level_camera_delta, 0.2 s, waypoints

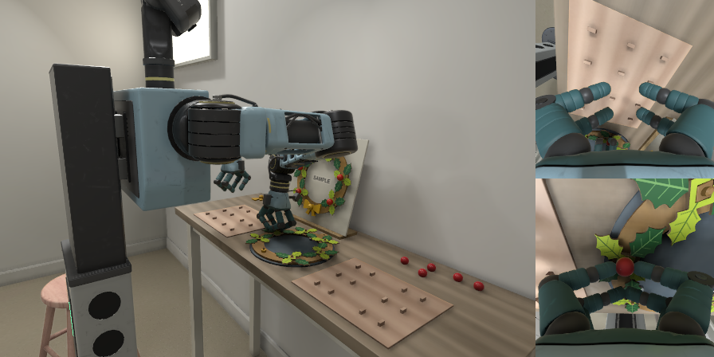R 23 388 967, -11 99 -9, 62 0 -78, 16, tips 19 -15 107, 19 16 107, -19 7 107, -19 -7 107. L -121 312 1156, 1 100 0, 59 0 81, 30, tips 19 23 109, 19 -23 109, -19 -22 109, -19 23 109. Base. Camera 397, 0 22 98, 100 -1 0

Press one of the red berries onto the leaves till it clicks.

R517472489500499501517t500492501i500508501m500515501r500485501 L500500500500500500499t500499500i500500500m500500500r500500500 B500500500
